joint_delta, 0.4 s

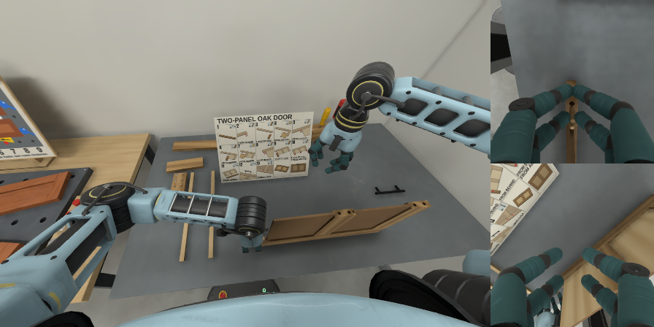R joints 105 70 -96 120 -81 95 5, 403 -270 299, -1 0 -100, -70 -71 0, 21, tips 19 -18 131, 19 19 131, -19 19 131, -19 -18 131. L joints 61 12 -96 115 -123 91 104, 270 -40 97, 3 -2 -100, 100 1 3, 0, tips 18 7 130, 19 -6 130, -19 -9 131, -19 11 131. Torso joints 773. Base. Camera 129 -10 667, 62 -6 -78, -10 -99 0

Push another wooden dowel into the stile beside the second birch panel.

R500500500500500500500501i500501500m500500500r500500500 L496503495497493493498500t500499499i500503499m500507498r500494498 B500500500
